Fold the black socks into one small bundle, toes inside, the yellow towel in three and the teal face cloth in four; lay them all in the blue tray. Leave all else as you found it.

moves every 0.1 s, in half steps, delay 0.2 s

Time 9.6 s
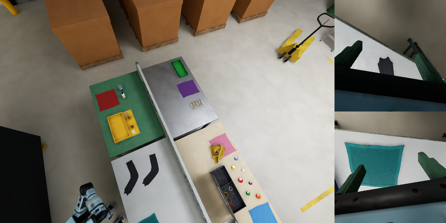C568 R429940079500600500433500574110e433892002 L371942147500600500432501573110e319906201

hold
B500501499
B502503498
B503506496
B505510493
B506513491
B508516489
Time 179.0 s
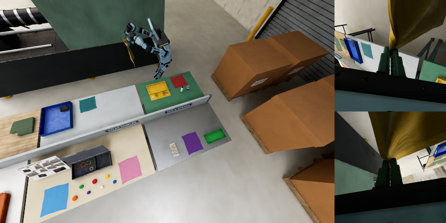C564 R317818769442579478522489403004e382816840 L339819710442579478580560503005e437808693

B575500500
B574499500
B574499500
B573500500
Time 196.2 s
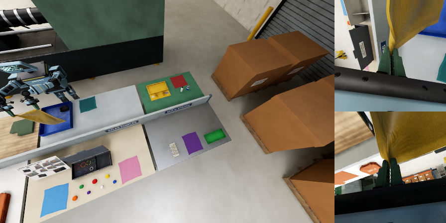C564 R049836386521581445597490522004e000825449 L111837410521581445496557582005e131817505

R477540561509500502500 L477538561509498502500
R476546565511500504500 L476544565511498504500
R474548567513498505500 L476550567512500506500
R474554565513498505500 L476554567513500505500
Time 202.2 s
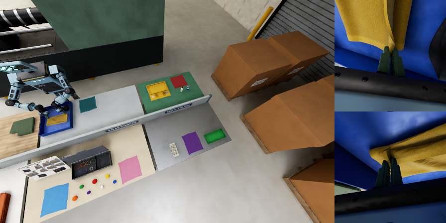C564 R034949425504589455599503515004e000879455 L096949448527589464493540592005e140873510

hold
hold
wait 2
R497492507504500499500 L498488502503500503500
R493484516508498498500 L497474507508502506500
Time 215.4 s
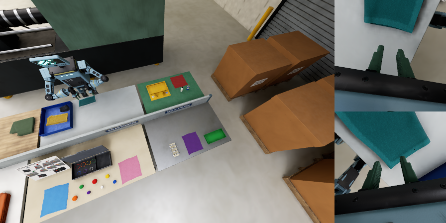C564 R134939517502599484493485401040e062891491 L194936538505599486467515593028e259867573

R547488498509566496504e546490496 L576470491509508502500
R547488498509564496500e542486495 L576470491509508504500
R547488498512564497503e539494499 L574470491511508504500
R547486498509566496500e536502506 L574468491509510502500
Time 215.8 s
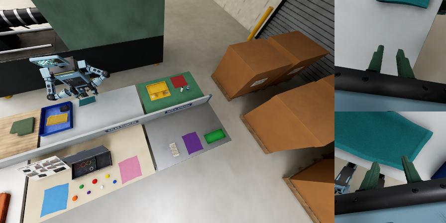C564 R144936517499600491446492416047e074888489 L211929536503600492472509596028e266857587

R545488498509564496500e535494502 L572470490509510502500
R538488497507550496500e529490500 L560474492507506503500
R528492498506536499500e519498504 L542484495504504501500
R515496501504520499500 L522492497
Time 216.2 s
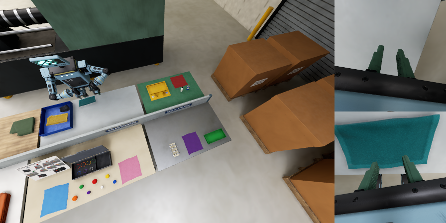C564 R154933516499600498413499450050e082887489 L226922534500600498478502598028e268852597

hold
L500500500
hold
R500504500
R500516498
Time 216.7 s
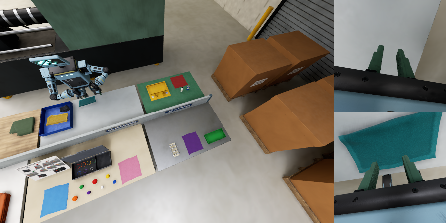C564 R157932516500600500408500461050e085886490 L230921534500600500480500598028e268850599

R497532497
R497552497 L500500500502500500500
R499566496
R499568496
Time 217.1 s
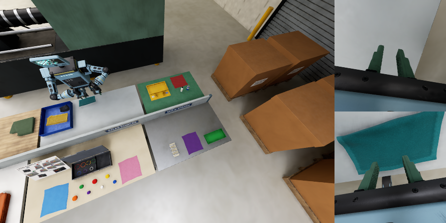C564 R157936516500600500408500461050e084888490 L231921534500600499480501598028e268850599

R499562496
R498550498
R498538498
R500526498
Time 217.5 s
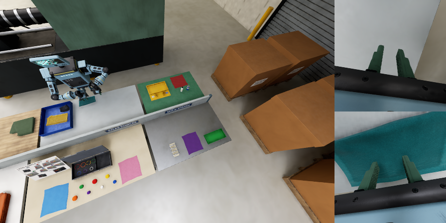C564 R156948515500600501408500461050e082893493 L231920534500600500480500598028e268850599

R502518500
hold
hold
R500504500500502500490
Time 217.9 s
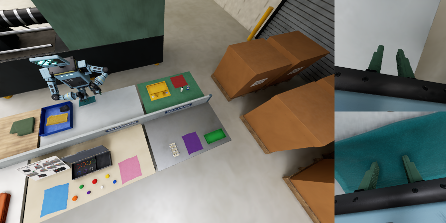C564 R156956515500600500408500461050e082895495 L231920534500600500480500598028e268850599

R500504500500502500490
R500504502500500500490
R498504502500500500490
R498504500500500500490
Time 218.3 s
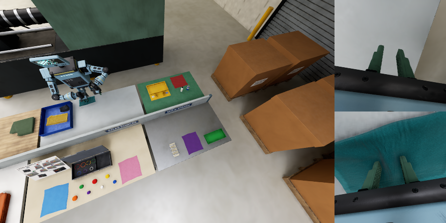C564 R156956515500600500408500461040e082895495 L231921534500600500480500598028e268850599

R498504500500500500490
R498504500500500500490
R500504500500500500490
R500504500500500500491
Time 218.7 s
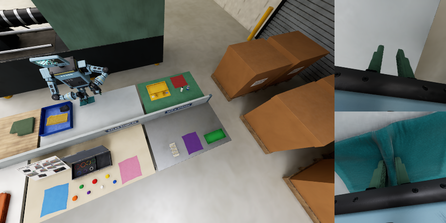C564 R156956515500600500408500461020e082895495 L231921534500600500480500598028e268850599

R500504500500500500493
R498504500500500500494
R498504500500500500495
R498504500500500500495
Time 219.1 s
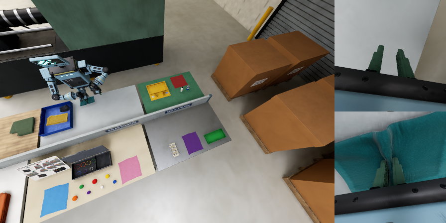C564 R156956515500600500408500461011e082895495 L231920534500600500480500598028e268850599

R498504500500500502495
hold
hold
R498488500
R498468500
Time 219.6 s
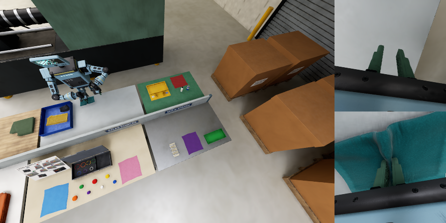C564 R156956515500600500408500461009e082895495 L231920534500600500480500598028e268850599

R500446500
R500428500
R500420500
R498422498
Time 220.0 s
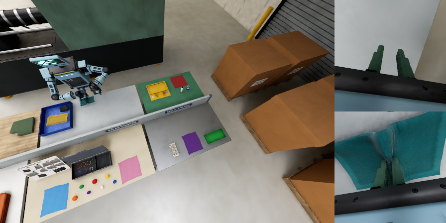C564 R156950515500600500408500461009e082893493 L231920534500600500480500598028e268850599

R491424496
R481424488e489448470
R466426479e473434463
R457430473e459430464
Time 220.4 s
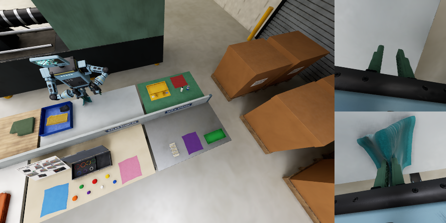C564 R156935515500600500408500461008e083887489 L231920534500600500480500598028e268850599

R460444476e460438470
R469458482e469456480
R484480491e482480492
R497494497500500500500e493494497
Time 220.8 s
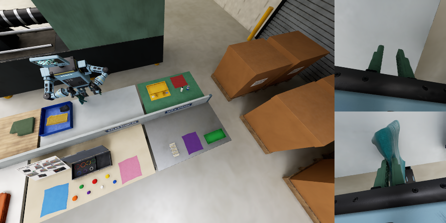C564 R147918509500600500408500461008e076872482 L231920534500600500480500598028e268850599

R500500500
hold
hold
hold
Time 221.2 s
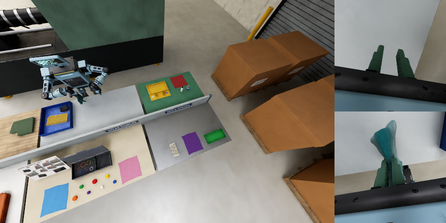C564 R145915508500600500408500461008e074870481 L231921534500600500480500598028e268850599

hold
hold
hold
hold
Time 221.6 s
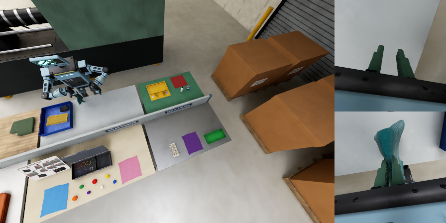C564 R145915508500600500408500461008e074869481 L231920534500600500480500598028e268850599

hold
hold
hold
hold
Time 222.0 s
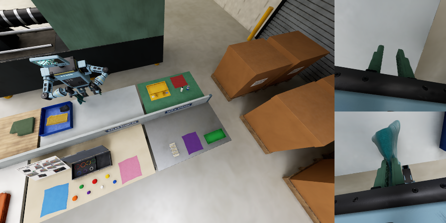C564 R145915508500600500408500461008e074869481 L231920534500600500480500598028e268850599

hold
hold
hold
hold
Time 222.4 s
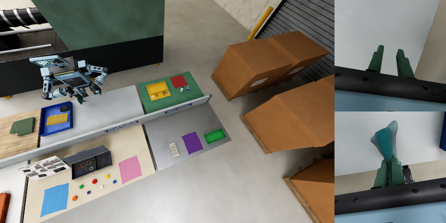C564 R145915508500600500408500461008e074870481 L231920534500600500480500598028e268850599

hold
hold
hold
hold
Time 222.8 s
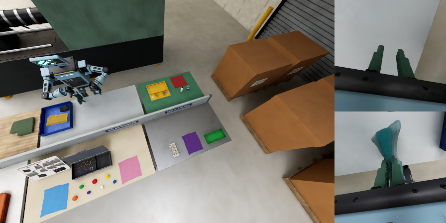C564 R145915508500600500408500461008e074870481 L231920534500600500480500598028e268850599

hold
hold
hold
R483496489502500498500
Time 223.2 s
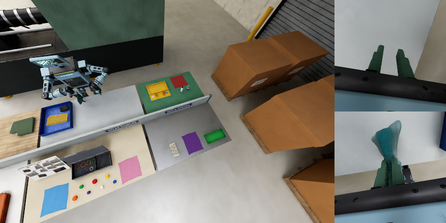C564 R145915508500600500408500461008e074870481 L231920534500600500480500598028e268850599

R462490476503502493500
R436484463504502489500
R420482457505502487500
R415480452507502484500
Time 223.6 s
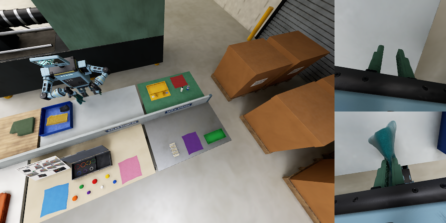C564 R143914507501600500408501461008e068869480 L231921534500600500480500598028e268850599

R415480452507502484500
R415478452505502485500
R415480452507502484500
R415484452507502484500
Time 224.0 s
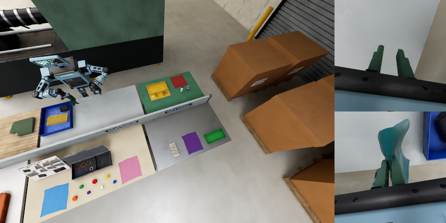C564 R124910496514599505408515463008e040867484 L231920534500600500480500598028e268850599

R414488454508502482500
R413498460509500475500
R412508465510500471500
R410512465512500471500
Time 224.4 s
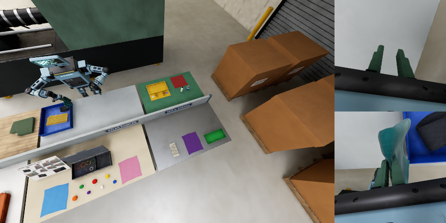C564 R105906485526596510410528466008e016862497 L231921534500600500480500598028e268850599

R410510465511500469500
R412510467511500469500
R412512467511500469500
R412520467510500471500
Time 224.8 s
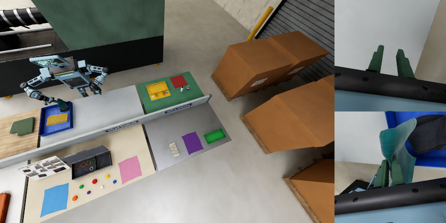C564 R088908478544588517417547469008e000855514 L231920534500600500480500598028e268850599

R414528466510498473500
R419538469509498475500
R423548470509500475500
R424552472507500478500
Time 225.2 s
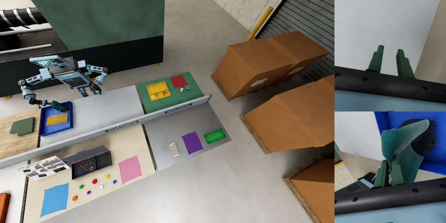C564 R066912470564573524432568474008e000851521 L231920534500600500480500598028e268850599

R424552472506500480500
R430554473505500487500e527540467
R437560475
R439560475496498511500
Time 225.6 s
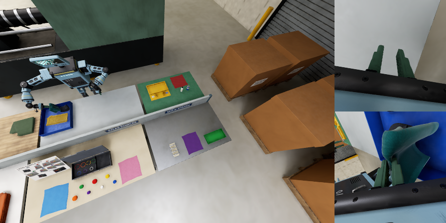C564 R049923463575560528444580479008e000858518 L231920534500600500480500598028e268850599

R442562478491500525500
R446556480486500536500
R449554483484500545500
R453550482483500549500
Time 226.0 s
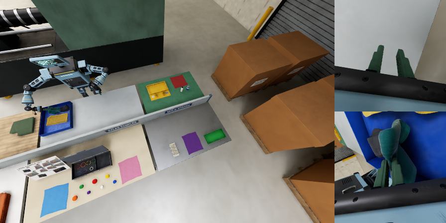C564 R035936458571565527440576477008e002865512 L231921534500600500480500598028e268850599

R457544483483500549500
R468532487485500540500
R477522491488500529527
R488512494493500516500
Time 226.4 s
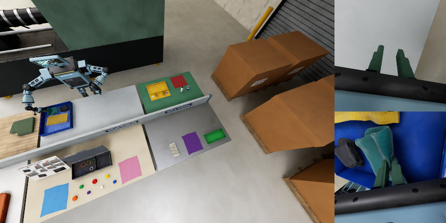C564 R025947454545588517418548469008e000863513 L231920534500600500480500598028e268850599

hold
R500500498
hold
hold
